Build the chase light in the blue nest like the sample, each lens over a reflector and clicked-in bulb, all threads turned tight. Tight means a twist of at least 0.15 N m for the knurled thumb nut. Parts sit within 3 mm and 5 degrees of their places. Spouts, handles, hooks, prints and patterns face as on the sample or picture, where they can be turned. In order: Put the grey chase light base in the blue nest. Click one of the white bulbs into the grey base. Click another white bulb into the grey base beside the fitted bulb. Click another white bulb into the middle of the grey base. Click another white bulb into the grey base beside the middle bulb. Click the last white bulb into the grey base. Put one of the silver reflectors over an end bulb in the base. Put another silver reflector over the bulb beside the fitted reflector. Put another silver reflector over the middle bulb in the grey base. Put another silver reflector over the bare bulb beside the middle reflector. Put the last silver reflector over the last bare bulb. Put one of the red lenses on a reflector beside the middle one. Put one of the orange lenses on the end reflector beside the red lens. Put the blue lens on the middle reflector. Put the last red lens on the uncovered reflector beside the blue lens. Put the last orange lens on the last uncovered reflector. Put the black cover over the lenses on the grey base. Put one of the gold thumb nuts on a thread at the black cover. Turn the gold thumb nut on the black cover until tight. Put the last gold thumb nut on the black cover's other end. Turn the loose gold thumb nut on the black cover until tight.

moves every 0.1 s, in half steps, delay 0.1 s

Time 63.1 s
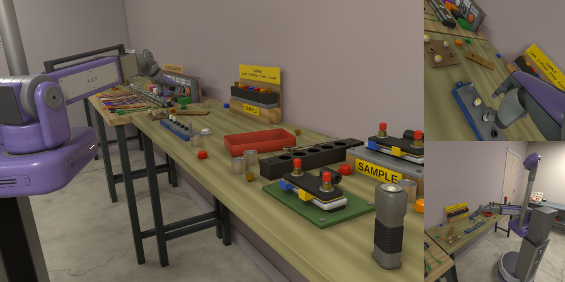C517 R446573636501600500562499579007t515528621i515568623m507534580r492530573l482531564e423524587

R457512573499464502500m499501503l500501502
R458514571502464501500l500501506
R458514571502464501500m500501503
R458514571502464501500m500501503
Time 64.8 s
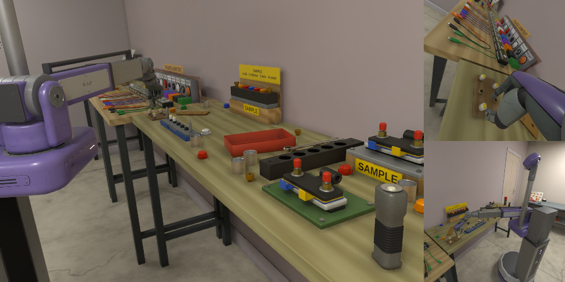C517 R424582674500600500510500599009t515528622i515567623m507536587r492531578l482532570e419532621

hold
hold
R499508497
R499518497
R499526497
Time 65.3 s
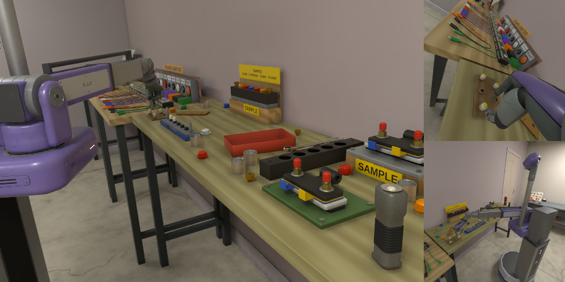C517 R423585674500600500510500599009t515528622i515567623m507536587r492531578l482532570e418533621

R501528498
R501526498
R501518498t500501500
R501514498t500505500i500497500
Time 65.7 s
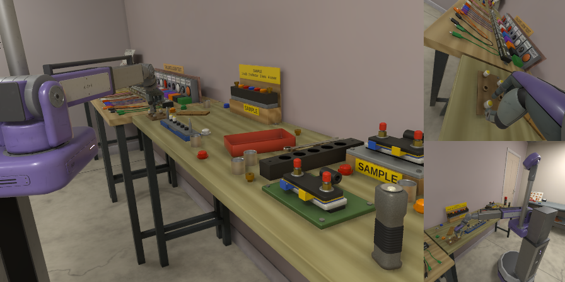C517 R424589674500600500510500599009t515528622i515567623m507536587r492531578l482532570e418538621

R501510498
R501506498i500497500
Rt500504500i500496499
Rt500504500i501495499
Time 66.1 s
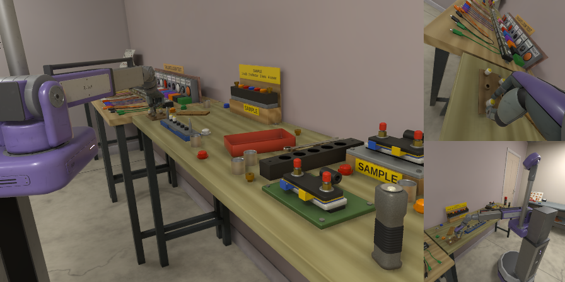C517 R424591674500600500510500599002t515533622i515564622m507536587r492531578l482532570e418540621

Ri500497499
Rt501502499i500502500
Rt501507497i500497500m500499498r500500497l500500499
R499494497t501511495i501491498m500498496r500499496l501499496
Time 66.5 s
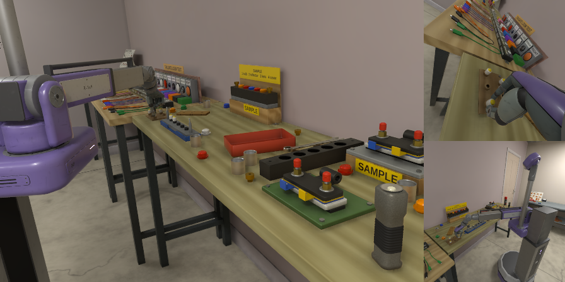C517 R424591674500600500510500599000t515535621i516564622m507536586r492531578l482532570e418540621

R499478497i502488497
R502456495t501509497i502488497m500498496r500499496l502499496
R511436479m500498496r500499496l502500496
R522428459500502500500t501510497m500498496r500499496l501500496
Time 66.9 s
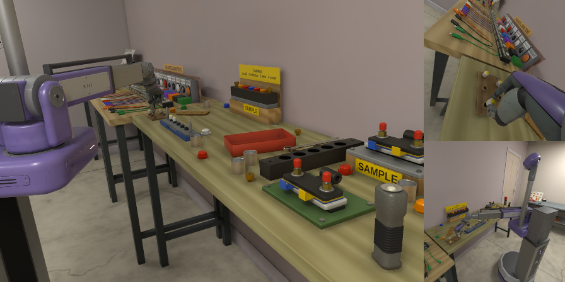C517 R424583673500600500510500599000t515536621i516562622m507533582r492530573l483531565e419533620

R530444446500516500500m500499496r500499496l501499496
R534462438500530500500m500499496r500499496l500499496
R534478436500536500500m500499496r500499496
R537484435500538500500m500499496r500499496l500500498
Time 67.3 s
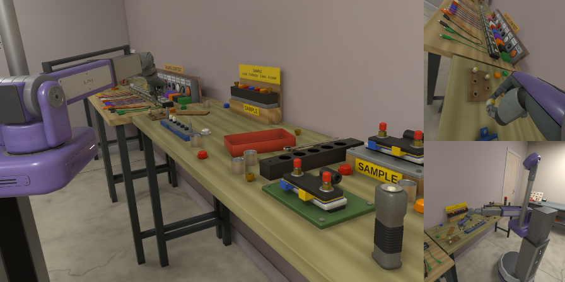C517 R431575661500600500527500596000t515536621i516562622m507532577r492529569l484530560e420526608

R537486435500538500500m500499496r500499496l500501498
R535486435500538500500
R535486435498538499500m500500497r500500497
R535486435498538499500
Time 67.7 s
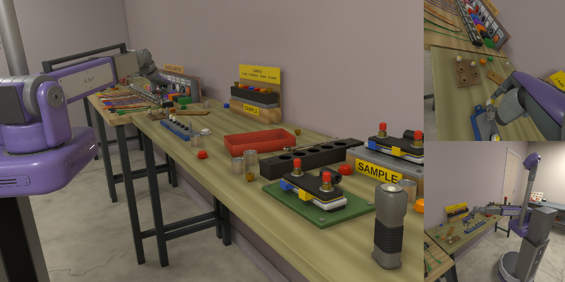C517 R438572647500600500552500585000t515536621i516562622m507531573r492528566l483531557e420524597

R536486437498538499500
R537486435498538499500m500501498r500501498
R535488435498536499500
R535488435500536500500
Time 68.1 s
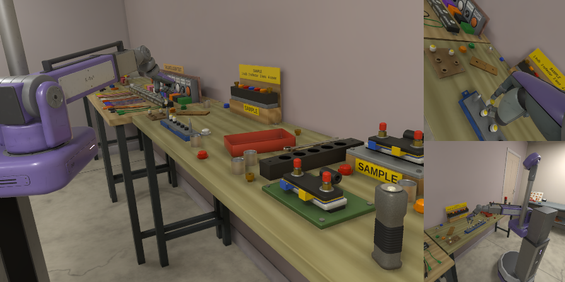C517 R446570634500600500573500568000t515536621i516562622m507532571r492528565l483531557e420521588

R534488436500538500500
R537488435498538499500
R538500434498534499500
R536518433498526499500
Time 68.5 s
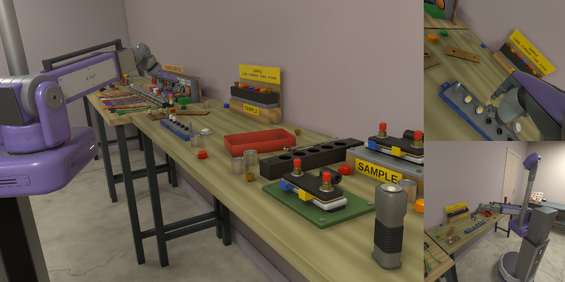C517 R453568621499600501588500547000t515536621i516562622m507532570r492529565l483531557e422520581

R530546446498516499500
R522566459
R511564479
R505546489
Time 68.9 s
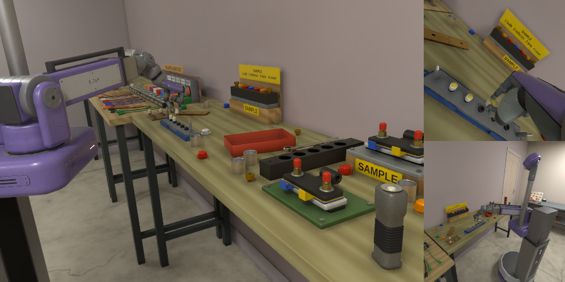C517 R458580612500600500591500541000t515536621i516562622m507532570r492529565l483531557e425530574

R502522496
hold
hold
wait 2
R498502499503500497500t502510497r499500498
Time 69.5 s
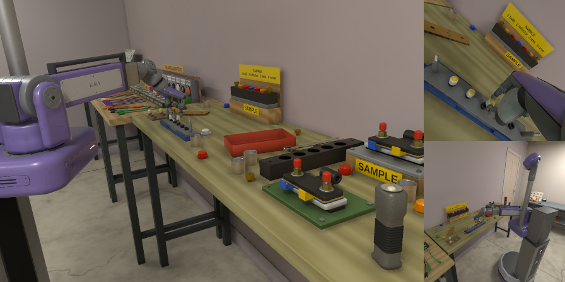C517 R458583612500600500591500541000t515536621i516562622m507532570r492529565l483531557e425533574

R498508499507500494500
R499510497
R501508498
R501508498
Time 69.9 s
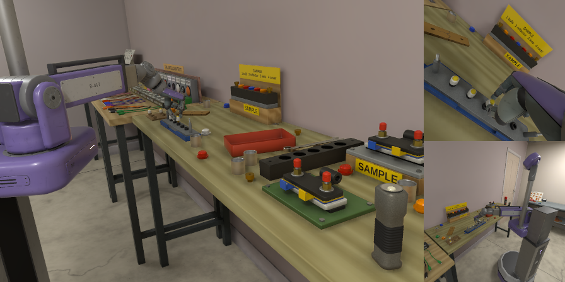C517 R458585612502600503591497541000t515536621i516562622m507532570r492528564l483531557e423535573

R501508498
R501506498
hold
hold
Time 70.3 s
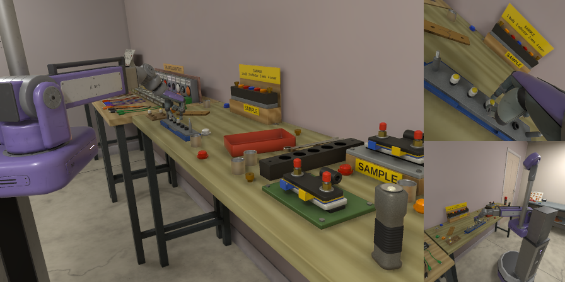C517 R458586612502600503591497541000t515535621i516562622m507532570r492528564l483531557e423536573

hold
R499504497t503520491i503480494m500500501r500501499l501500502
R499510497t505532482i506467486m500500502
R501514498t506535480i507464483m500500501l501500501
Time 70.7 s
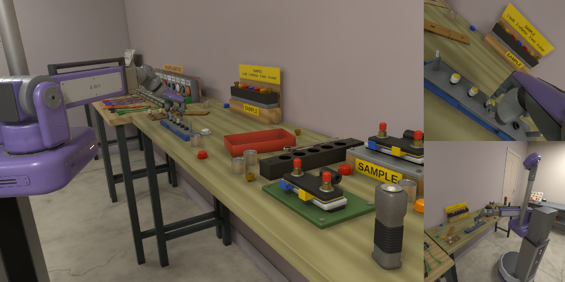C517 R458587612503600503591497541000t515537621i516562622m507532571r492529565l483531557e423537573

R501518498t506534480i508463482
R501522498500500500500i508462481m500500499
R501526498t505535479i507463482
Rm500500499
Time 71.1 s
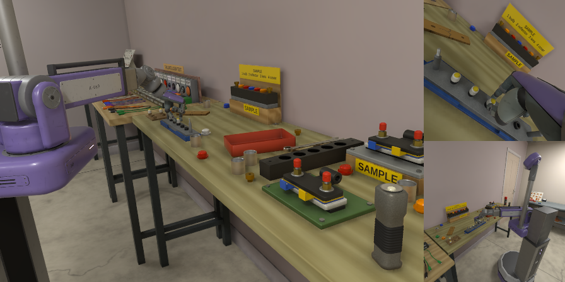C517 R458588612503600503591496541000t515538620i516562622m507532571r492529565l483531557e423538573

R503524499
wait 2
R503512499
R503504499t504527486i505471488l501500500
R503502499t501510496i501490497r500500499l501500500
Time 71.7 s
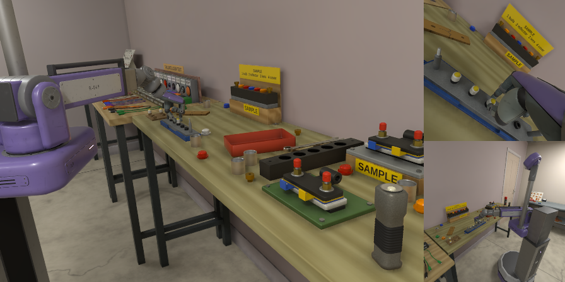C517 R458587612503600503591496541000t515538620i516562622m507533571r492529565l483531557e423537573

R503502499t500500499i500501500r500500501l500500501
Rt500500499r500500501l500500501
Ri500501500r499500500
Rt500501500i500501500r500500499
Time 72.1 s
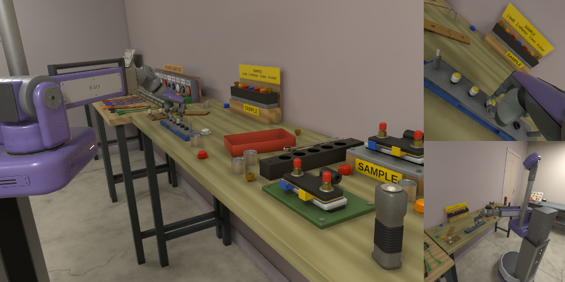C517 R458587612503600503591496541000t515535620i516564622m507533571r492529566l483531557e423537573

R501500498t500501500i500502500
R501496498t500499500i500503501
R501476498
R498454504499500502500i500501500
R486440527499498502500t501499500i500499500m500500502r500500501l500500501
